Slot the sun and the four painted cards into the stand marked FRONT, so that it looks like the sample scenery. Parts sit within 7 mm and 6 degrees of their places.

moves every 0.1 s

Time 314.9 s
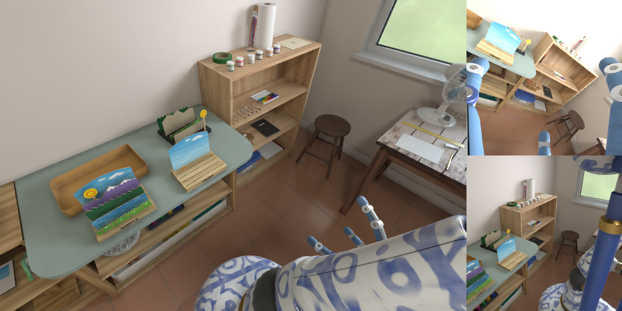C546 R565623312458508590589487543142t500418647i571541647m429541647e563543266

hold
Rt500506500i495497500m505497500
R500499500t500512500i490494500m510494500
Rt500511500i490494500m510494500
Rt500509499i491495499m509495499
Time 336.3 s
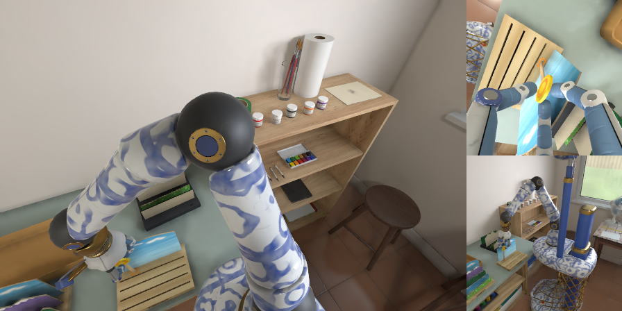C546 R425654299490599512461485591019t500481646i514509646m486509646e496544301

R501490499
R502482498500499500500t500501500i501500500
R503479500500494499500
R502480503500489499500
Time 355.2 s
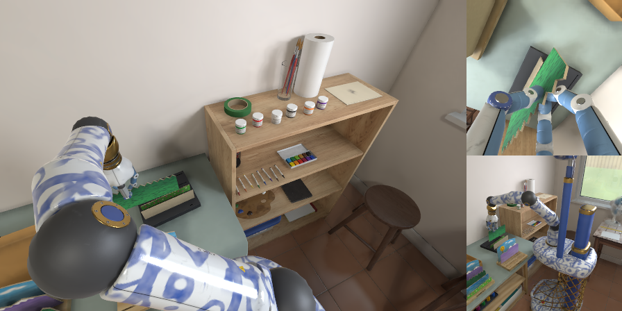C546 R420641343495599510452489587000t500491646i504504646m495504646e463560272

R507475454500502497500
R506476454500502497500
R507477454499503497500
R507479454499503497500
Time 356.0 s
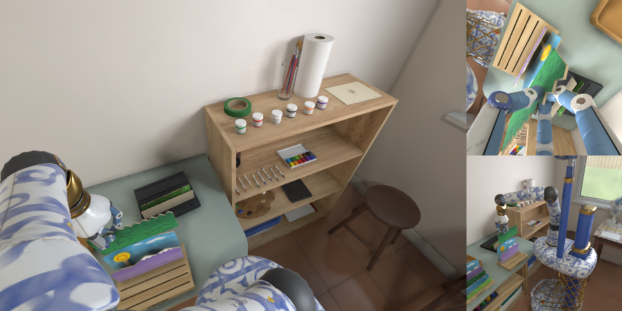C546 R428630303501599511458490590000t500491646i504504646m495504646e484549244

R508533466e510499486
R505542475499501498500e501503493
R500548484e486513492
R497551491500501499500
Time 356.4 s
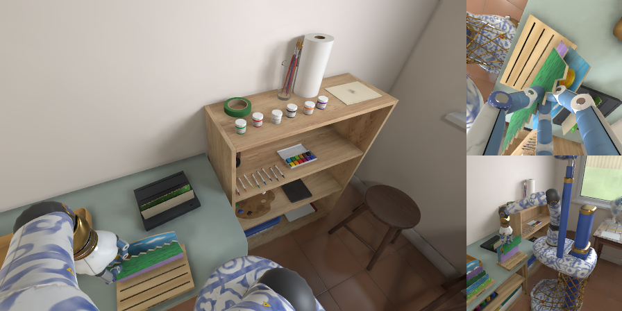C546 R430649294504599511459492591000t500491646i504504646m495504646e484551239

R496548497
R496542501
R497531503
R498519503
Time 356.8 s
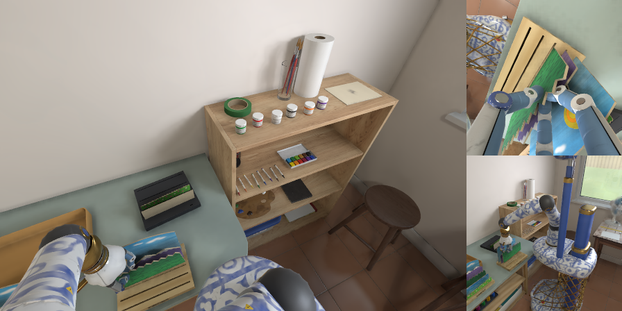C546 R429665294505599511460492591000t500491646i504504646m495504646e474559238

R500510503
R500505502
hold
R500500500
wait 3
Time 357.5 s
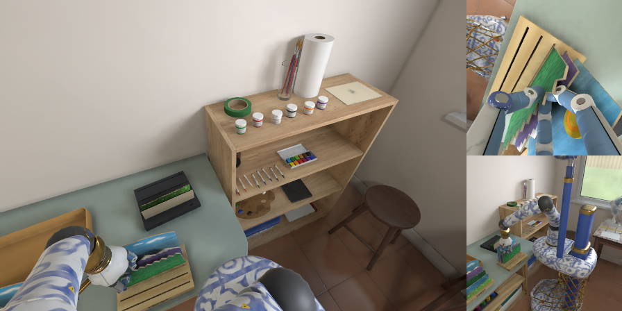C546 R429667295504599511460491591000t500491646i504504646m495504646e472560238

R499501499
R497503497
R498503497
R499503499
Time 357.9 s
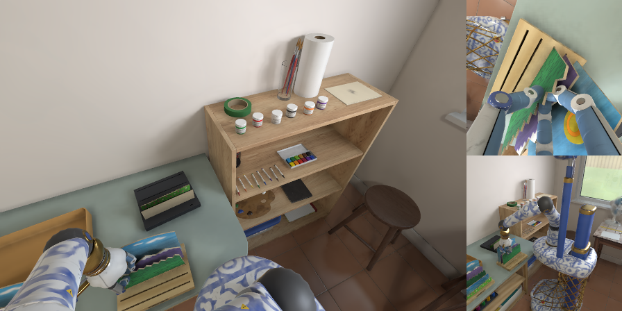C546 R428668294504599511460491591000t500491646i504504646m495504646e472561238

R500504500501500501500
R501505499502500503500
R503504498502500504500
R503504499501500504500
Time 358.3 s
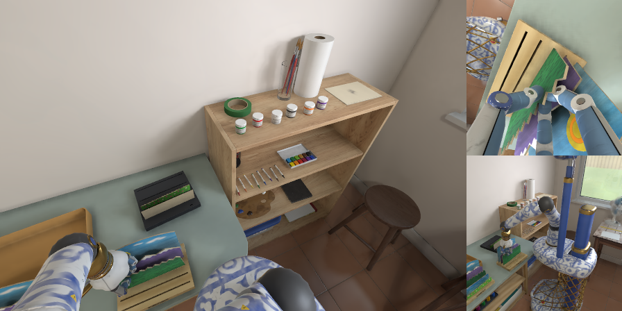C546 R428670294501599513460488591000t500491646i504504646m495504646e473561237

R502505500500500503500
R502505501499500502500
R502505501
R502504501500500501500
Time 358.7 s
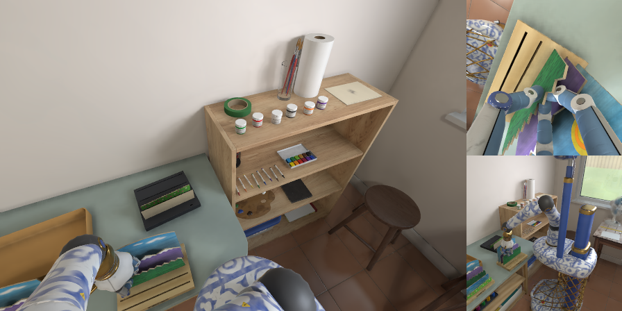C546 R429673294498599513460488591000t500491646i504504646m495504646e473560238

R501502501500500501500
R500500500
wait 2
Rt500518489i478486482m521487483
Rt500503499i496497498m504498498
Rt500499500i501500500m499500500
Rt500499500i501500500m499500500
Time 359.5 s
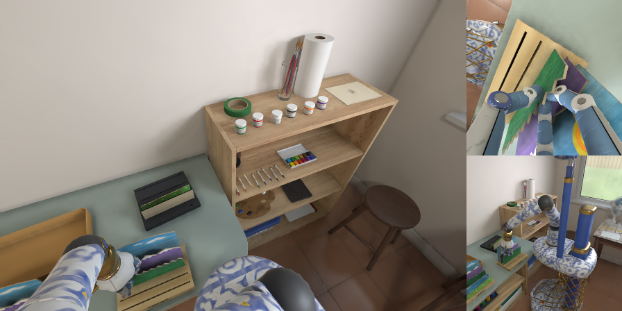C546 R429673294497599513461487591002t500489647i506505647m493505647e473559239

Rt500499499i501500499m499500499
Rt500498499i502500499m498500499
Rt500493499i509504499m493503499
Rt500491500i510504499m492504500
Rt500495501i509504500m492504501
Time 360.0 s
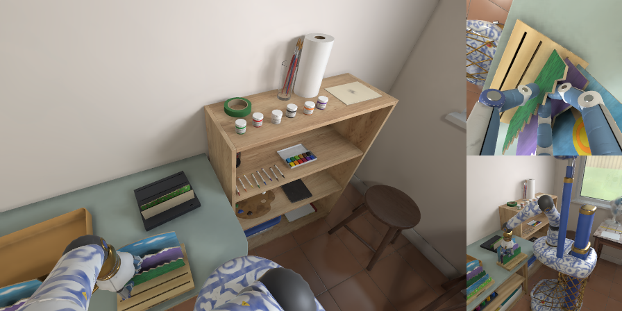C546 R429673294497599513461487591015t500483646i512508646m488507645e473559239

Rt500500501i504501501m496502501
R500497500i500500501m499500501
R501489499
R502481499500501500500
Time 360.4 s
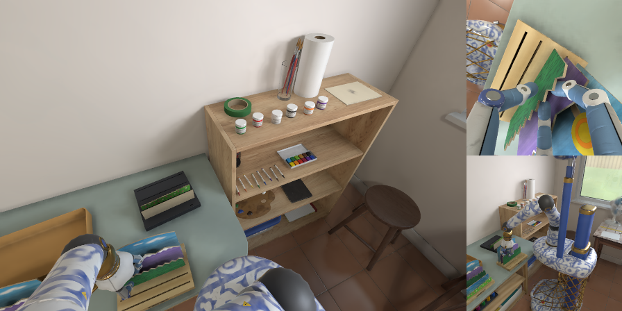C546 R429671294497599513461487591020t500482647i516509647m484509647e474559238

R502477498500502500500
R503473500499506500500
R505468506499516501500
R506466511498524502500t500496500i504502500m497502500e513490501
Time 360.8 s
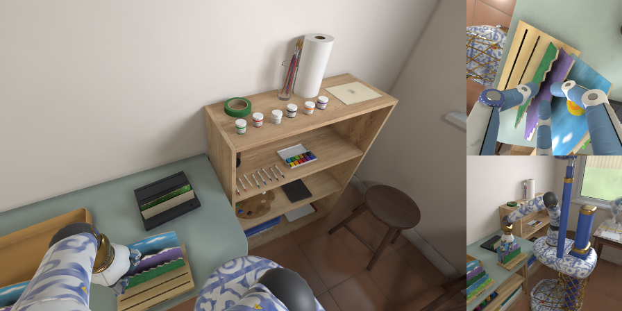C546 R430659295497599512472488595019t500483647i515509647m485509647e480555237

R506469513498529503500t500495500m496502500e509492503
R506474516498531503500i504502500e505495503
R505479516498531502500e499500503
R504484517498532502500e496501505
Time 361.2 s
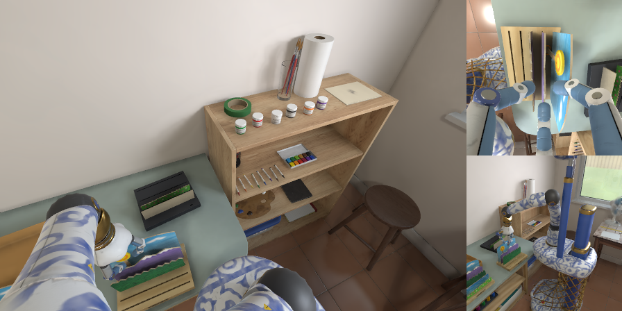C546 R433647301497599510517491598028t500478647i519511647m481511647e483552238

R504489517498531502500
R503492518498531502500
R503495520498531502500
R503498523498531502500
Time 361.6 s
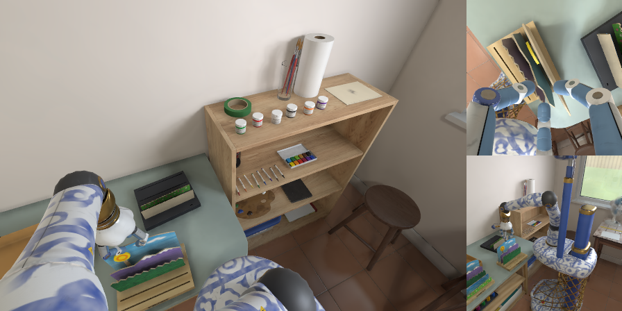C546 R434644309498600508560495580028t500478647i519511647m481511647e478555240

R504500526498531502500
R506501530498531502500
R507501534498531502500
R509502537498531502500
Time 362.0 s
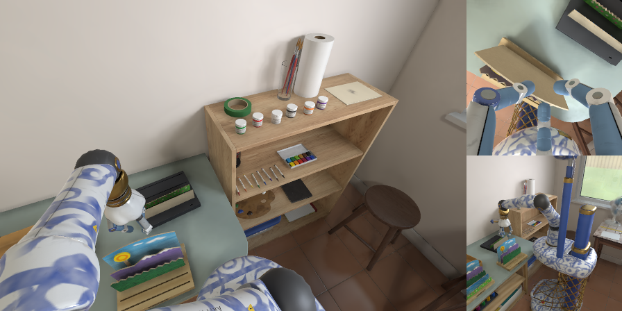C546 R436644321498600506590499544029t500478647i519511647m481511647e469560246

R510502540499531501500
R511503542499531501500
R511505541499531501500
R511507539499531501500
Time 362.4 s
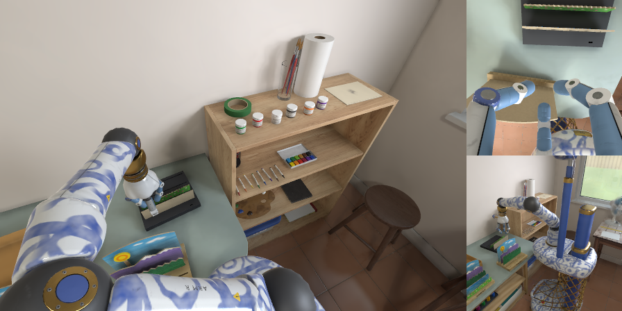C546 R440646339499600504600501498029t500478647i519511647m481511647e459566259

R512509537499531501500
R512511534499530501500
R512514532499531501500
R511516529499531501500
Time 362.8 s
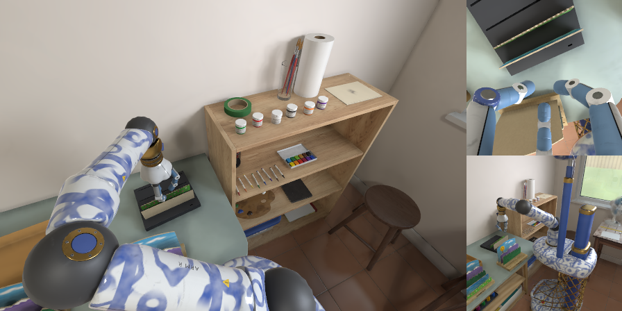C546 R445651354500600502588501453029t500478647i519511647m481511647e453573273

R511519528499531500500
R511521525499529500500
R509524520499526500500
R507525515500521500500
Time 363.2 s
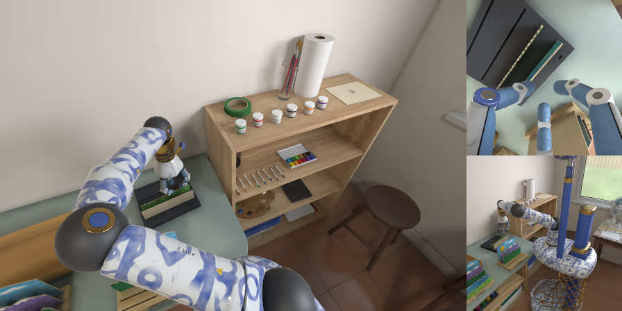C546 R449660365500600500560500420029t500478647i519511647m481511647e449583285

R504523509500512500500
R501517504
R500509501500501501500
hold
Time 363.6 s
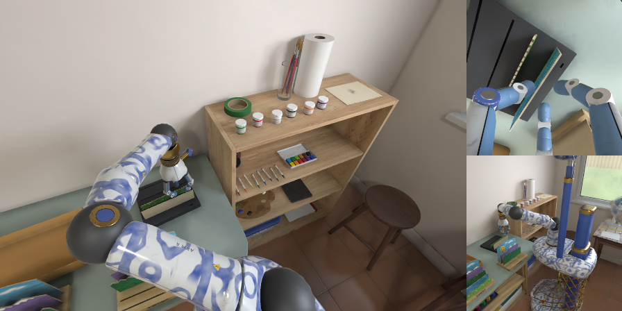C546 R450668367500600499550499414029t500478647i519511647m481511647e448587288

hold
hold
hold
R502509499501500500500
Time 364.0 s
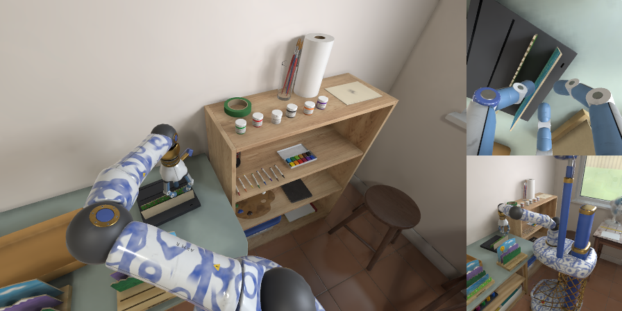C546 R450668367500600500550500414029t500478647i519511647m481511647e448587288

R503519499
R502522499
R501522500501500500500t500503500i497499500m503498500
R500519501t500505500i496498500m505497500
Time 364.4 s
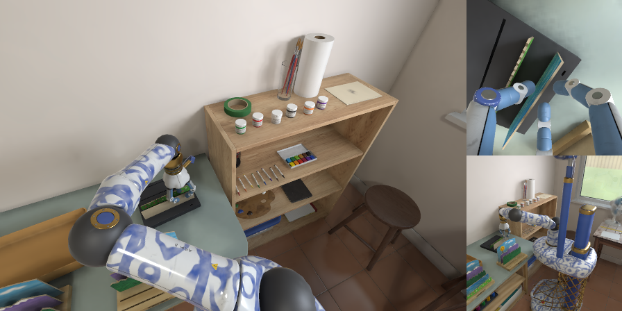C546 R451676367500600501550501414028t500478647i519511647m481511647e446591289

R499515501t500505500i496498500e500503504
R500508501t500505500i496497500m505497500e501499504
Rt500505500i496497500m505497500
Rt500505500i495497500m505497500
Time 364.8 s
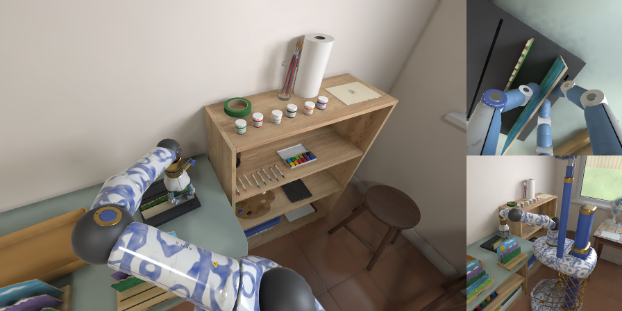C546 R451681367500600501550501414014t500485647i514508647m487507647e446592290

R500500500t500505500i495497500m506497500
Rt500505500i495497500m506497500
Rt500505500i495497500m506497499
Rt500500499i495497500m501499499
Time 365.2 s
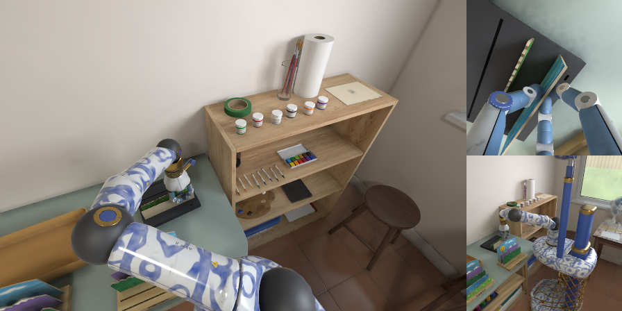C546 R451681367500600501550501414004t500489648i509506648m493505648e446592290

Rt500499499i494496499
Rt500513493i486491490m515490490
Rt500524486i474485478m528483478
Rt500532479i467481466m536479466
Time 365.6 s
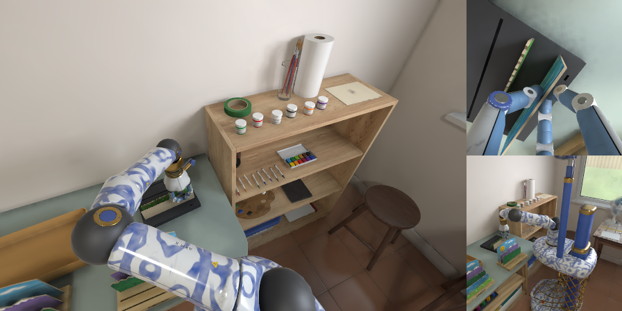C546 R451681367500600501550501414000t500490646i506504646m495504646e446592290

Rm534480467
hold
Rt500528480e504492503
Re508483506
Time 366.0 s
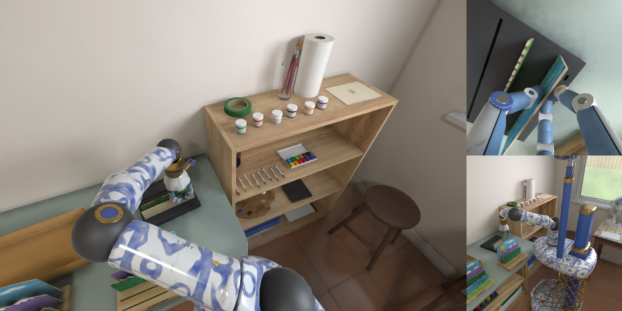C546 R451681367500600501550501414000t500492646i505504646m496504646e447590290

R500497500e509481506
R500491500e506486501
R500486501
R500482500501498500500
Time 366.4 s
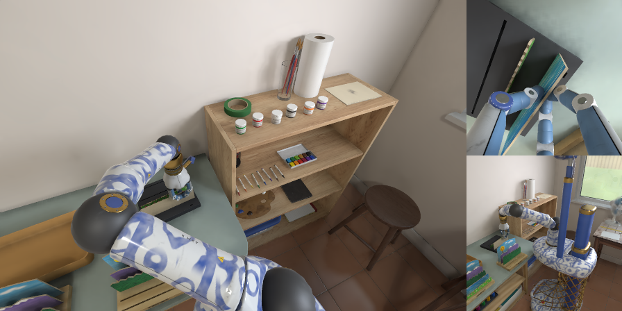C546 R451677367500600501551501414000t500492646i505504646m496504646e450584291

R498476499501494500500
R494466496501485499500
R490458495501476499500
R487453493501471499500
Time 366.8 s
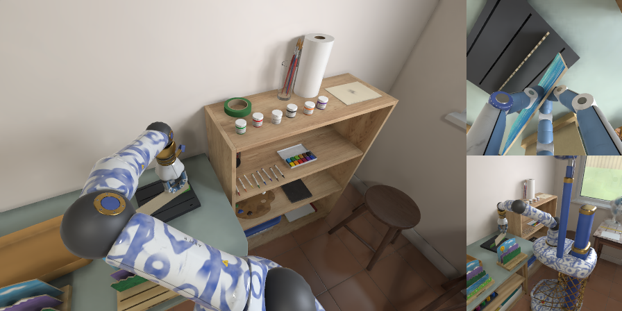C546 R448661366500600503572502430000t500492646i505504646m496504646e453577287

R484452490501468499500
R483452487501467498500
R483455486502468498500
R482459484502467498500
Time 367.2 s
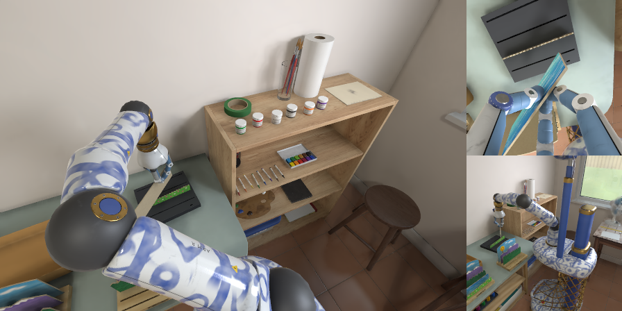C546 R440641360500600506596501473000t500492646i505504646m496504646e458566280

R482464480501467498500e517478486
R483470476501468498500
R484476471501468498500
R486484465501468498500
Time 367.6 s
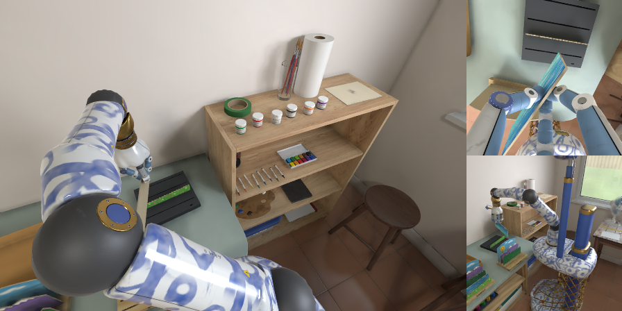C546 R433629349500600508598498522000t500492646i505504646m496504646e466557272

R489491458501467497500
R494496450501467497500
R498499444501468497500e533479469
R501502442500468497500
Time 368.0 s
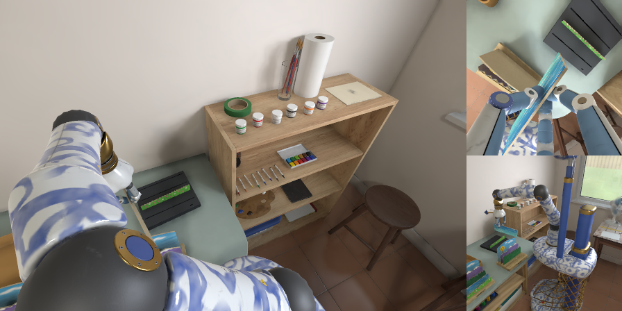C546 R431627326500600510575494566000t500492646i505504646m496504646e477549259

R501506444500467496500
R500512448501467496500
R500518453501468496500
R500524456500468496500e519492496
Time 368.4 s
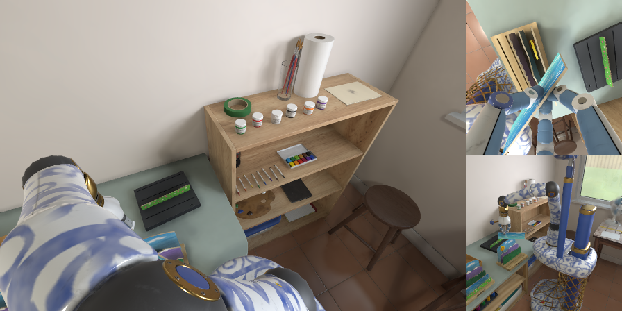C546 R431633305500599512534489593000t500492646i505504646m496504646e490543250

R499529461500468496500e515492505
R500534465501468496500e507496504
R500540467501467496500e498501501
R500546473501469496500e486508494
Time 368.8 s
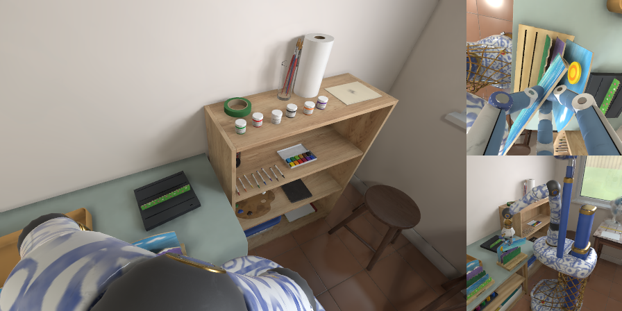C546 R432649290501599514485487598000t500492646i505504646m496504646e493542251

R500552481501473496500e476513491
R499549491500481498500e472516492
R498539501499490499500e473517494
R498528505499496500500e478515496
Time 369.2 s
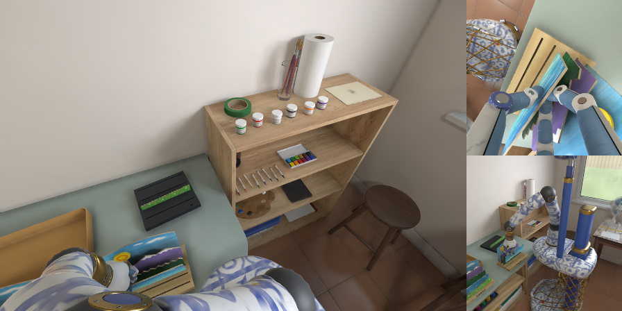C546 R432669287501599514462487591000t500492646i505504646m496504646e482549247

R498518505500499501500e485511497
R500510504e492507496
R500505502e495505497
Re498502498
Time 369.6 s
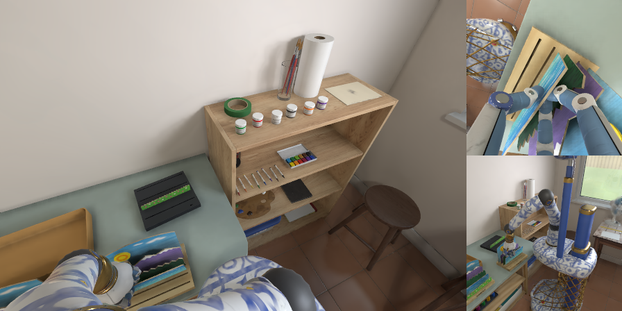C546 R432673288501599515461487591000t500492646i505504646m496504646e477553245

hold
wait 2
R500501499
R501503497
R501504496
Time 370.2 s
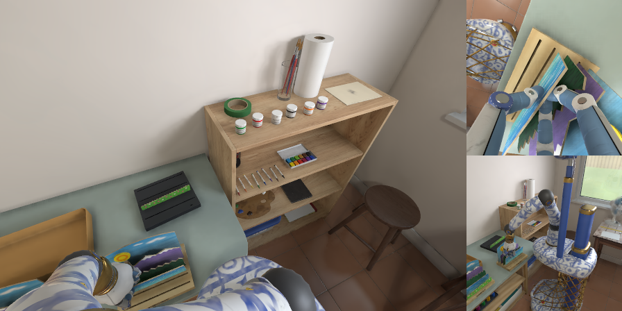C546 R432674288500599515462487591000t500492646i505504646m496504646e477553244

R501504496
R501504497
R501504499
R501504500
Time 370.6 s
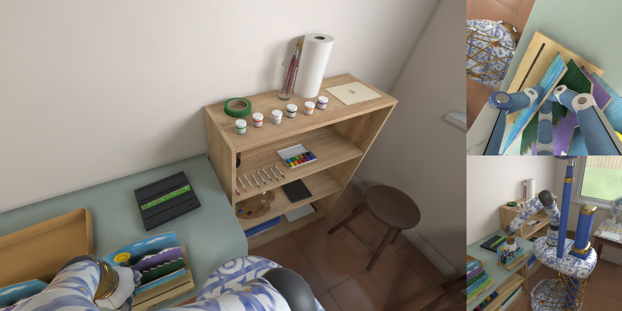C546 R432676287500599515462487591000t500492646i505504646m496504646e476554244

R500504501
R500503502e496505497
R499503501499500499500e495507494
R498503500
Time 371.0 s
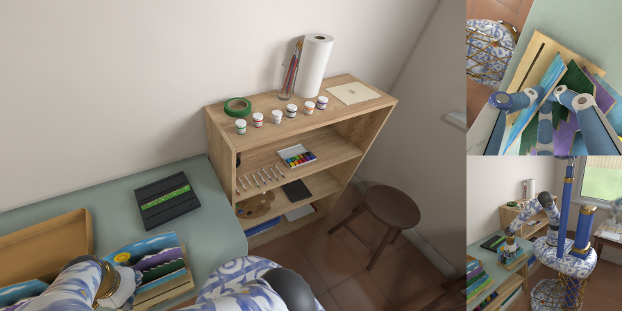C546 R432677287501599514461487591000t500492646i505504646m496504646e475556243

R498504501
R500504503499500501500
R501504503499500503500
R501504503499500503500e499500503
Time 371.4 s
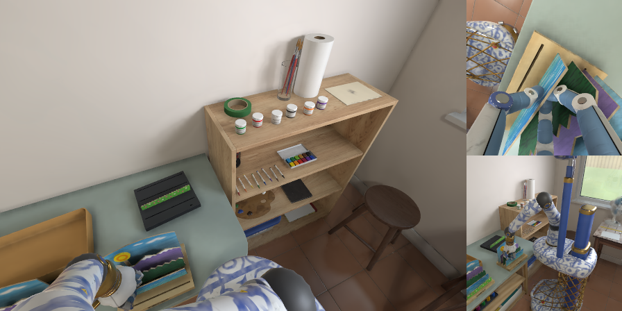C546 R432679288500599513462488592000t500492646i505504646m496504646e474556244

hold
R500501501
hold
hold
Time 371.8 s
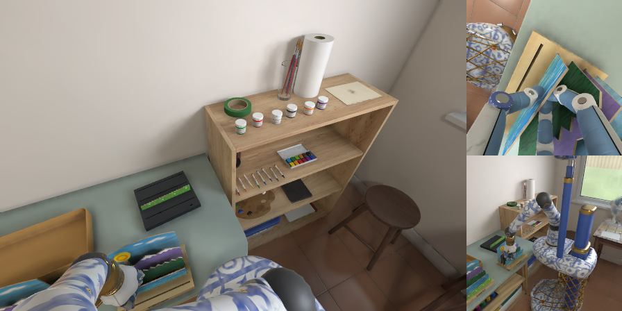C546 R432680288499599512462488592000t500492646i505504646m496504646e473557244

hold
Rt500517490i480488484m520487484
Rt500502499i498499499m502499499
Rt500499500i501500500m499500500
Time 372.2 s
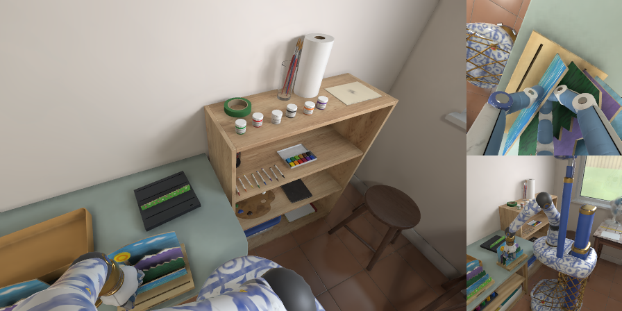C546 R432680288499599512462488592000t500491646i506505646m495505646e473557244

Rt500498500i501500500m499500500
Rt500499499i501500499m499500499
Rt500498499i501500499m498500499
Rt500493500i506503500m493503500
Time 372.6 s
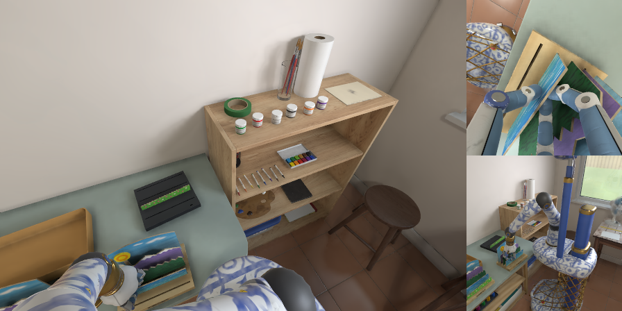C546 R432680288499599512462488592006t500488646i508506646m493506646e473557244

Rt500492500i507503500m492503500
Rt500495501
Rt500499500
R500496499
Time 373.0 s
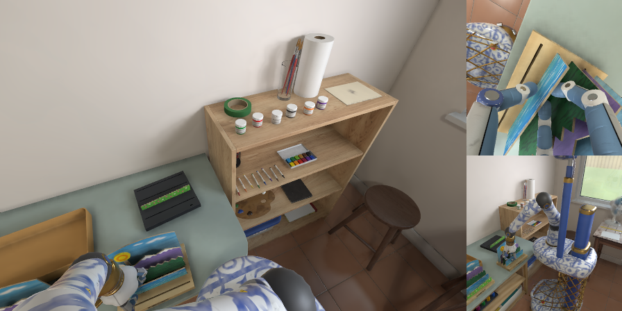C546 R432680288499599512462488592019t500482646i515509646m486509646e473557244

R501488499t500501500i501500500
R502479500
R502472502
R502466508
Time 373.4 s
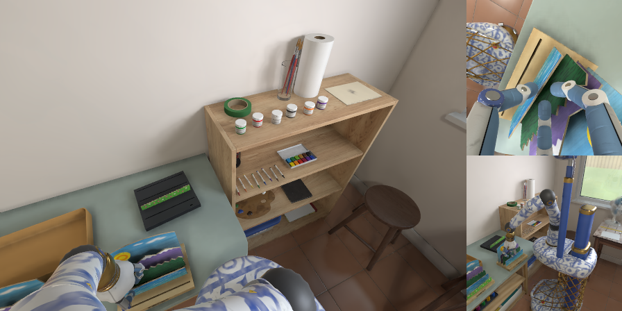C546 R432670289498599512462488592019t500482646i515509646m485509646e479553243

R503460515
R503456522500499500500t500495500i504502500m495502500
R501457528
R499462533500499499500
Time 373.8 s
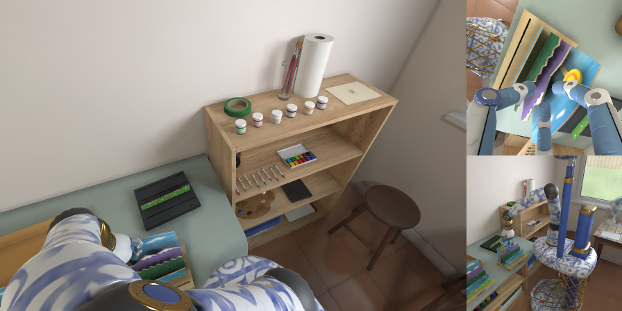C546 R432651299497599512461488591027t500478646i518510646m482511646e487546247

R495468538500498499500e499495520
R492477543500498500500
R490488548500498501500
R490499548500497501500
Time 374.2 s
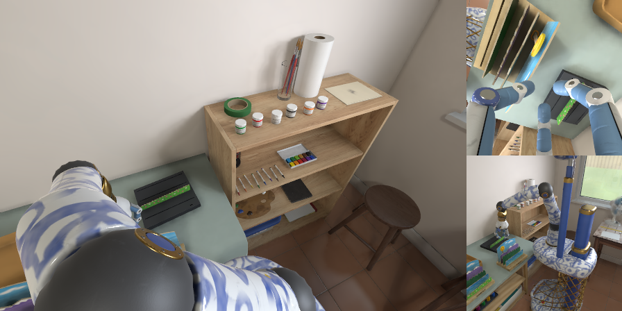C546 R428644317497599510458489590029t500477646i519511646m480511646e483546257

R491508549500497500500
R493514548500497501500
R495519546500497501500
R497523545501497501500e479517533
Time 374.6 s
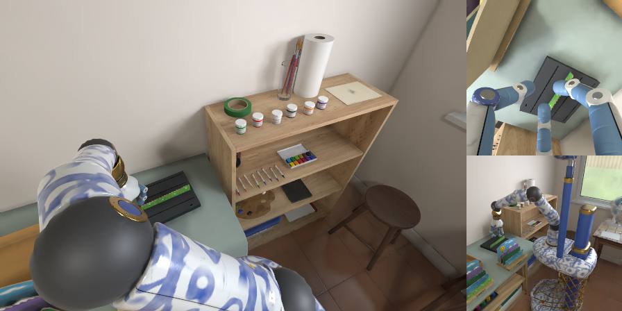C546 R425651338497600509454490588029t500477646i519511646m480511646e470553269

R497525544501497501500e481519534
R497525543500497502500e477525530
R497526543e477530529
R496528540501498501500e478533527
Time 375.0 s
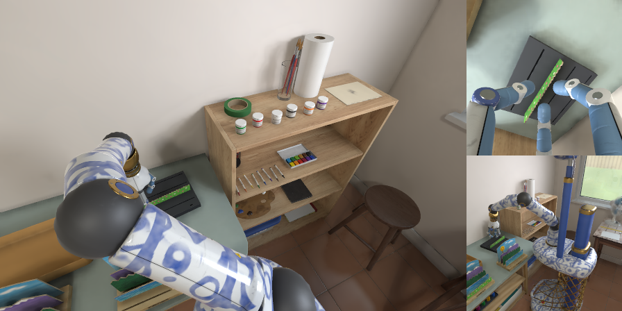C546 R424662356496600508451491587029t500477646i519511646m480511646e461564283

R496530534e482532525
R497528524e487526519
R499524513e489521509
R499517504e491515501
